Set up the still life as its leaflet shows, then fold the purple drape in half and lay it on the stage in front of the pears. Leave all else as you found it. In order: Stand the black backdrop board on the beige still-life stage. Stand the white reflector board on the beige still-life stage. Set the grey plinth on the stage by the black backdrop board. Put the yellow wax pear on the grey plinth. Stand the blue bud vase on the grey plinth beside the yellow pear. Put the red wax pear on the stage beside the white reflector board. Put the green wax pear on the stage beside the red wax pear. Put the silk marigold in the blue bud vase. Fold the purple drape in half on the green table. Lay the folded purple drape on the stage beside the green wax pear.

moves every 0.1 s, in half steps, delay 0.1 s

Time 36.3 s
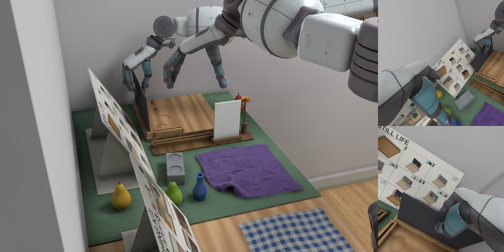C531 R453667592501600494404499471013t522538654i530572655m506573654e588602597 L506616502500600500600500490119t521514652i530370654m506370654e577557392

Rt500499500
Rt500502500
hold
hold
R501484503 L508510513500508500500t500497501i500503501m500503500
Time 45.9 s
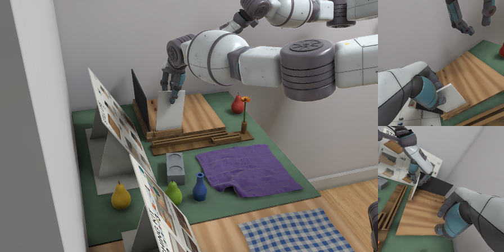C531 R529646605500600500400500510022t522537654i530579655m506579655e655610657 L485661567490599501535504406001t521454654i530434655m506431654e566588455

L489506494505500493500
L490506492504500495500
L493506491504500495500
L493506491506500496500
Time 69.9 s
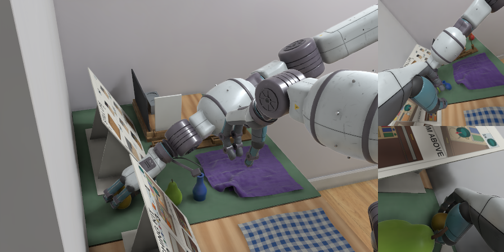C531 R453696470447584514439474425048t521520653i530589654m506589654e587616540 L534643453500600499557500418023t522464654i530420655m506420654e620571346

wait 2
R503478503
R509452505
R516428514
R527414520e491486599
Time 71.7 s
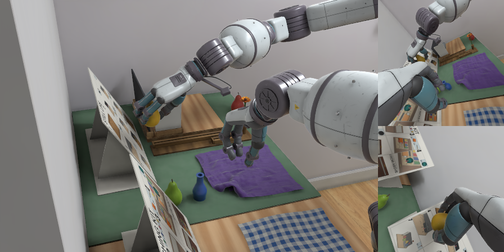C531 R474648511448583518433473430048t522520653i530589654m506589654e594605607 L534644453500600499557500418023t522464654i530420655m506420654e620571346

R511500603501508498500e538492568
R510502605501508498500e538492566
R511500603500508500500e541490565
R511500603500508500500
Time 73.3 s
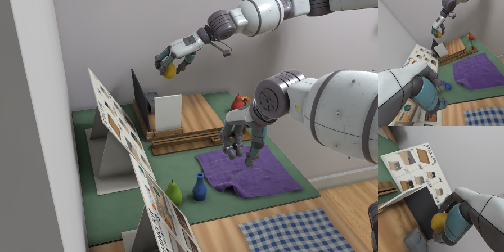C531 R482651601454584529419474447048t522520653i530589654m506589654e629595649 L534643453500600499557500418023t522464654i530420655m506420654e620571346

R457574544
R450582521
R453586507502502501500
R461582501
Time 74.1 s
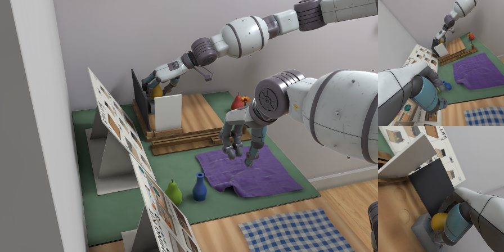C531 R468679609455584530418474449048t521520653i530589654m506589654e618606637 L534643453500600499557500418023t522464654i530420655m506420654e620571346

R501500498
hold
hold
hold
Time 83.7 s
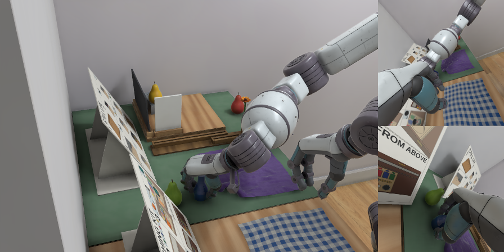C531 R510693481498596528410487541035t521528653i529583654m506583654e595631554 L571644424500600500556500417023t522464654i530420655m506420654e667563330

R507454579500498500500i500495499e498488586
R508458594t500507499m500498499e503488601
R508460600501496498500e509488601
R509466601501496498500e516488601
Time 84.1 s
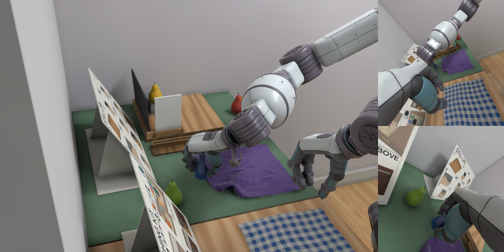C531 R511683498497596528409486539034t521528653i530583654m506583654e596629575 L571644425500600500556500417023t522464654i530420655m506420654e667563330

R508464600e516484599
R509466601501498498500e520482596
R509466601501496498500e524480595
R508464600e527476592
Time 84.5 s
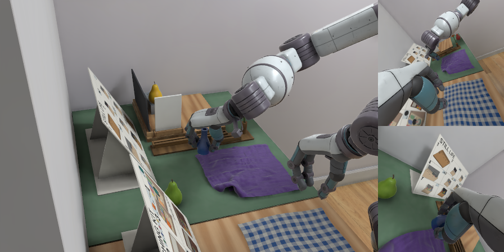C531 R513676520497596528408486536034t521528653i530583654m506583654e601626597 L571644424500600500556500417023t522464654i530420655m506420654e667563330

R509466601501498498500e530478589
R509466601501496498500e536476587
R508466600500496500500e538472585
R503468601500496500500e538470579
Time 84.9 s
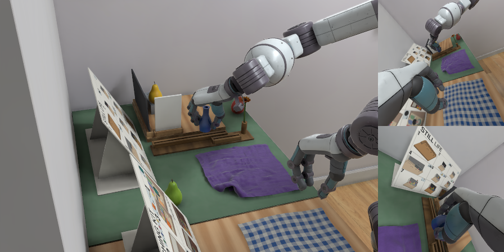C531 R515668542496596528407486533034t521528653i530583654m506583654e609620616 L571644425500600500556500417023t522464654i530420655m506420654e667563330

R497476601e540470573
R486482601500498500500e536470566
R473488601500496500500e535472559
R464500598501496498500e528476546
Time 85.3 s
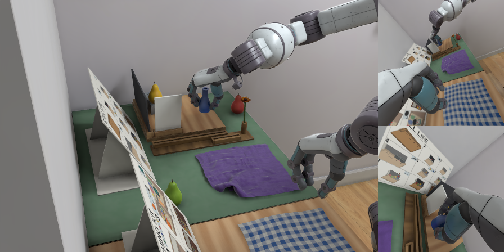C531 R513663564495596528406486531034t521528653i530583654m506583654e617614630 L571644424500600500556500417023t522464654i530420655m506420654e667563330

R452502595500496500500e522478535
R449510592500496500500e518482527
R448512590500496500500e514484522
R446512589499496502500e509484516
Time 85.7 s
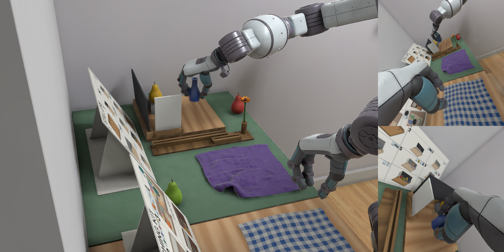C531 R503665584495596528405487528034t521528653i530583654m506583654e620610636 L571644425500600500556500417023t522464654i530420655m506420654e667563330

R446514589499496502500e508488513
R448514590499496502500e503490510
R448512590499496502500e499490504
R445512591499496502500e494490500
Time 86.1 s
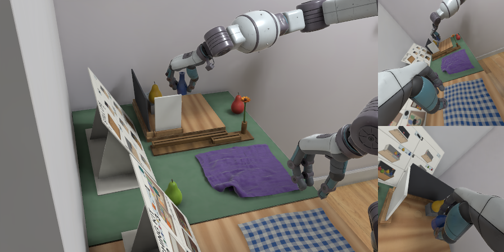C531 R491668604495596527404487525034t521528653i530583654m506583654e621607638 L571644425500600500556500417023t522464654i530420655m506420654e667563330

R444514588501496503500e487490494
R438520580502496501500
R429520569
R424530537499498502500
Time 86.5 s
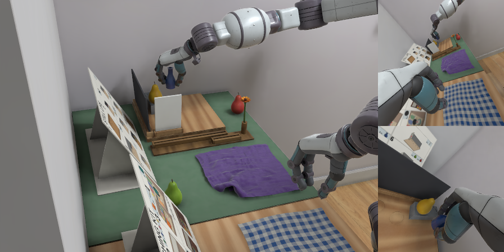C531 R478671623494596527403488523034t521528653i530583654m506583654e615605634 L571643425500600500556500417023t522464654i530420655m506420654e667563330

R424536505
R439532487501498503500
R457522483
R481512489
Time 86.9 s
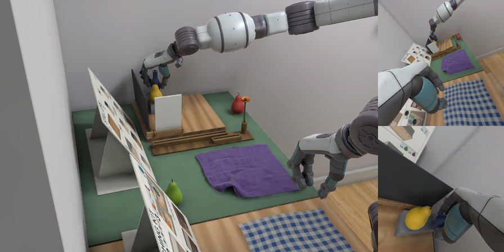C531 R464678625493596526403487522034t521528653i530583654m506583654e604607620 L571644424500600500556500417023t522464654i530420655m506420654e667563330

R496504494
R501500498
hold
hold
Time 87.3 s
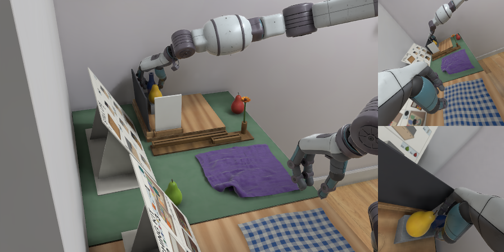C531 R462678624493596527403487522034t521528653i530583654m506583654e603607619 L571644425500600500556500417023t522464654i530420655m506420654e667563330

hold
hold
R501500498
hold
hold
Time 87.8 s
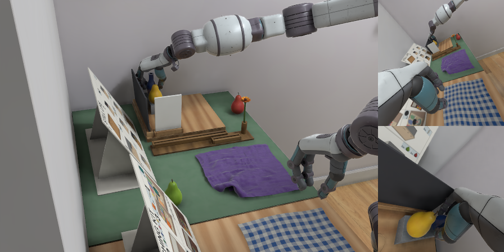C531 R462679624493596527403486522034t521528653i530583654m506583654e603607619 L571644425500600500556500417023t522464654i530420655m506420654e667563330

hold
R498504499
R500510500501500498500
R500512500
R500512500
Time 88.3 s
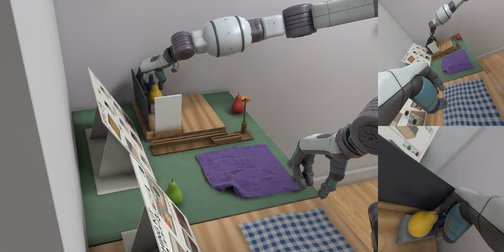C531 R462680624493596527403487522034t521528653i530583654m506583654e603608618 L571644424500600500556500417023t522464654i530420655m506420654e667563330

R500512500
R500510500
hold
hold
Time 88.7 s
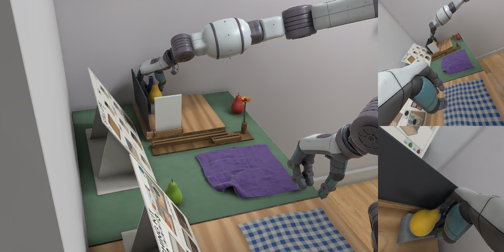C531 R462682624493596527403487522034t521528653i530583654m506583654e602608617 L571644424500600500556500417023t522464654i530420655m506420654e667563330

R500504500
hold
R500500500
hold
hold
hold
R500500500
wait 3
Rt500507499
Rt500503500i500498500m500499500
Rt500499500i500501500m500501500
hold
Rt500499500i500501500m500501500
Rt500499500i500501500m500501500
Rt500498500i500502500m500502500
Rt500495500i500506500m500506500
Ri500508500m500508500
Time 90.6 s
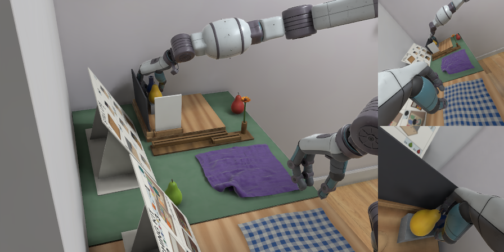C531 R462682624493596527403487522038t521526653i530585655m506585654e603608617 L571644424500600500556500417023t522464654i530420655m506420654e667563330

Rt501497500
Rt501500500
hold
Rt500501500
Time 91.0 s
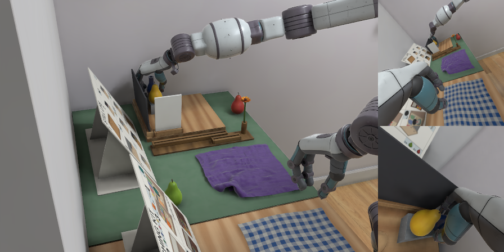C531 R462682624493596527403487522049t521523653i530593655m505592654e603608617 L571644424500600500556500417023t522464654i530420655m506420654e667563330

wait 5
R501500503
hold
hold
R500496500m500501500
R500478500t500496500i500504500m500504500
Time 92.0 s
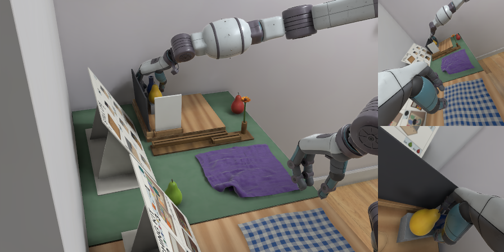C531 R462682624493596527403487522049t521523653i530593655m505593654e603608618 L571644425500600500556500417023t522464654i530420655m506420654e667563330

R503456499498500499500t500493500i500508500m500508500
R515430501497502501500t500490500i500510500m500510500
R532416499497504503500t500489500i500511500m500511500
R556422496492506506500e555482574
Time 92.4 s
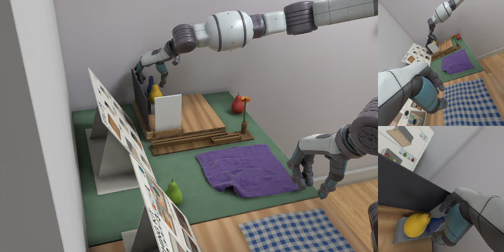C531 R464671624493596526404486523066t521515653i530601655m505601654e605606622 L571644424500600500556500417023t522464654i530420655m506420654e667563330

R579440493489508507500e571488582
R596462493487510508500e584500580
R603478491486512510500e591506574
R607496491486512510500e593508566
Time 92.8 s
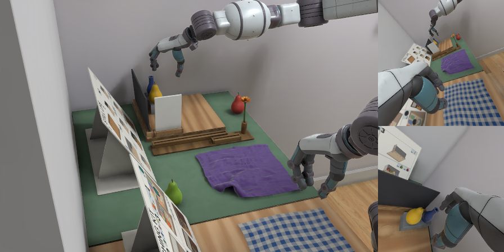C531 R484658621487597518407481531077t521509653i530607655m505607654e625604643 L571644425500600500556500417023t522464654i530420655m506420654e667563330

R607510491486512510500e592508559
R605520490484512509500e590506552
R605526490485512507500e588504545
R605526490487512508500e587498541
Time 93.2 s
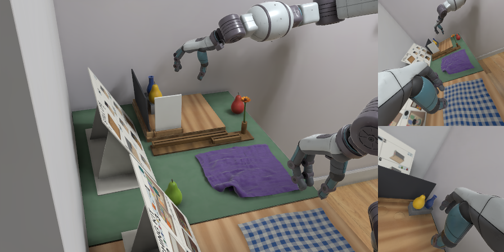C531 R507661619480597510412478541077t521509653i530607655m505607654e645606655 L571644425500600500556500417023t522464654i530420655m506420654e667563330

R606528488486512510500e588494539
R605528490486512510500e587490537
R607528491486512510500e584486532
R605528490486512510500e581480528
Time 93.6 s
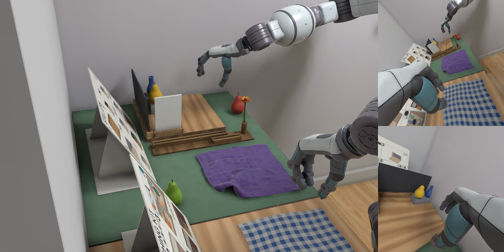C531 R526666617473596503417475550077t521509653i530607655m505607654e659604661 L571644424500600500556500417023t522464654i530420655m506420654e667563330

R603532489486512510500e576478524
R594540491487510508500e565478520
R579548492489508507500
R551548494492506504500
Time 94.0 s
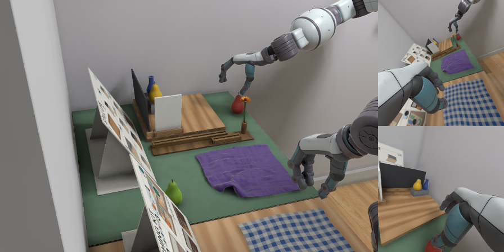C531 R549674614465594496424474560077t521509653i530607655m505607654e678599667 L571644424500600500556500417023t522464654i530420655m506420654e667563330

R522540497
R504524499
hold
hold
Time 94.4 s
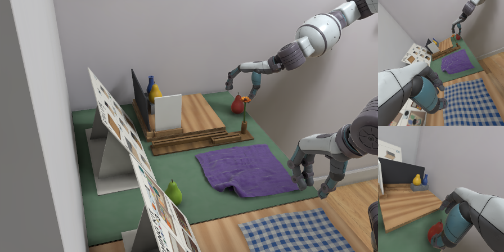C531 R552680613465593495425475561077t521509653i530607655m505607654e680601666 L571644424500600500556500417023t522464654i530420655m506420654e667563330

hold
R502520501
R501542503
R501556503
R499556502
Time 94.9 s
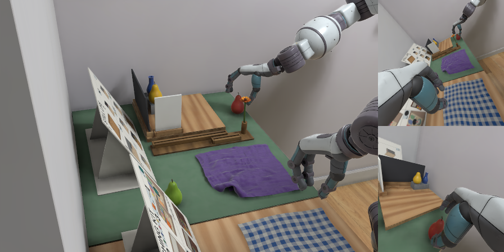C531 R553685614465594495425475561077t521509653i530607655m505607654e680605665 L571644424500600500556500417023t522464654i530420655m506420654e667563330

R500548500
R502536501
R502520501
R500506500
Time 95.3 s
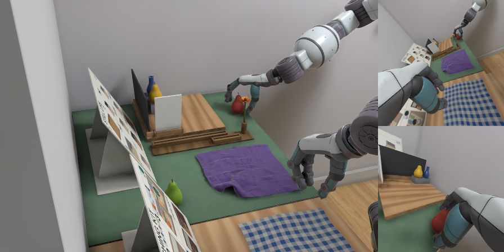C531 R553695614465594495425475561077t521509653i530607655m505607654e679609663 L571644425500600500556500417023t522464654i530420655m506420654e667563330

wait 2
Rt500504500i500498500m500498500
Rt500507500i500495500m500495500
hold
Rt500505500i500495500m500495500
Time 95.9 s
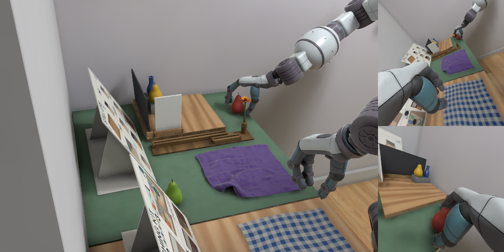C531 R553695614465593495425475561073t521512653i530605655m505605654e679609663 L571644424500600500556500417023t522464654i530420655m506420654e667563330

Rt500504500i500495500m500495500
Ri500495500m500495500
Rt500503500i500495500m500495500
Rt500503500i500495500m500495500
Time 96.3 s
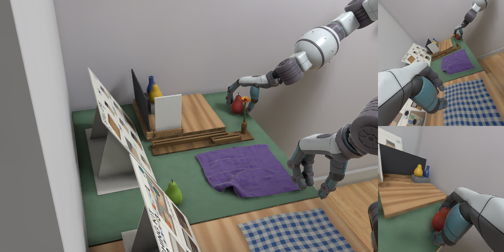C531 R553695614465593495425475561060t521518653i530598655m505598654e679609663 L571644424500600500556500417023t522464654i530420655m506420654e667563330

Rt500504500i500495500m500495500
Rt500504500i500495500m500495500
Rt500504500i500495500m500495500
Rt500499500i500495500m500495500
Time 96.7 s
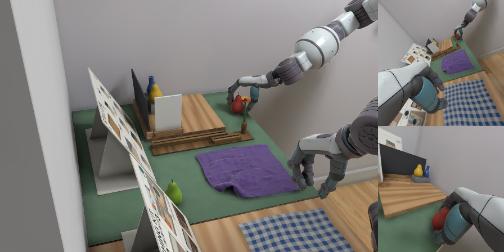C531 R553695614465593495425475561050t521521653i530593655m506592654e679609663 L571644424500600500556500417023t522464654i530420655m506420654e667563330

Ri500500499m500495500
Rt500501500i500499500m501500500
Rt500506500i500498500m500501500
Rt501510499i500494500m500500499
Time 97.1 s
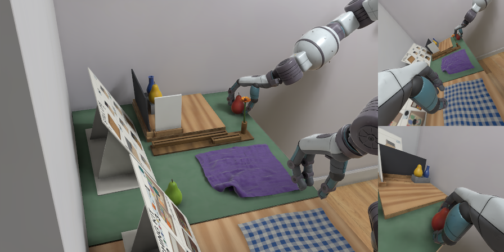C531 R553695614465593495425475561050t521520653i530591654m506589654e679609663 L571644424500600500556500417023t522464654i530420655m506420654e667563330

hold
Ri500493499m500497499
hold
Rt500507499m500497500
hold
R499498497
R491482495500498500500e490488503
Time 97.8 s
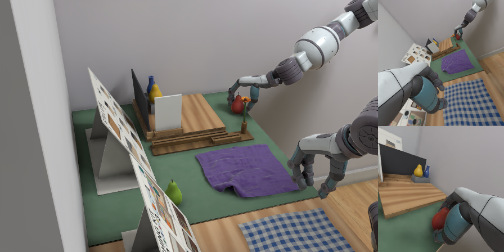C531 R553695614465593495425475561047t521522653i530590655m506589654e679609663 L571644424500600500556500417023t522464654i530420655m506420654e667563330

R476466490500494500500
R449464476500490500500
R426476464500486500500
R410484456500482500500
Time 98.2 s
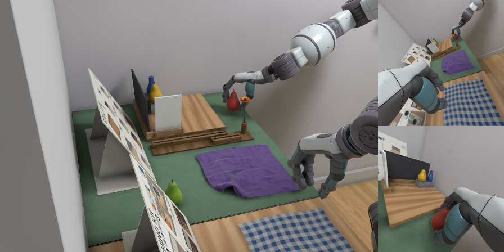C531 R542689609465593493421475556047t521522653i530590655m506589654e673610661 L572644424500600500556500417023t522464654i530420655m506420654e667563330

R406490454500482500500e432528470
R406494454500482500500e428526469
R406492454500482500500e429522467
R408494453499482502500e428520464
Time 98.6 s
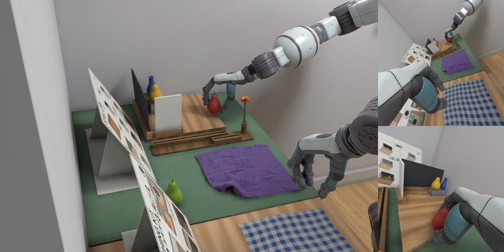C531 R522688598468594488414476544047t521522653i530590655m506589654e657616654 L571644425500600500556500417023t522464654i530420655m506420654e667563330

R406490454499482502500e427514462
R408496455500482500500e425510459
R406494454499482502500e422504456
R406498454499482502500
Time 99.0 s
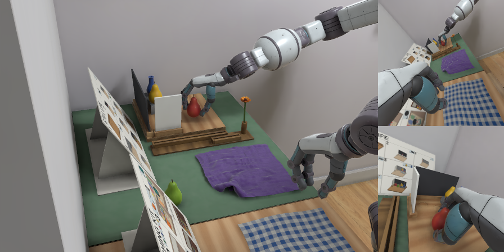C531 R501686588469594483408475532047t521522653i530590655m506589654e641618646 L571644425500600500556500417023t522464654i530420655m506420654e667563330

R406498454499484502500
R410502460500486500500
R419508465500490500500e427496447
R436512476e446498456
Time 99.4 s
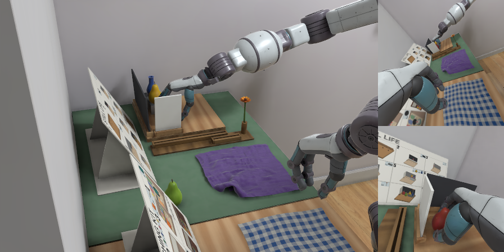C531 R484686580471594480406476522047t521522653i530590655m506589654e628618637 L571644424500600500556500417023t522464654i530420655m506420654e667563330

R458514486501498503500
R480508495
hold
hold
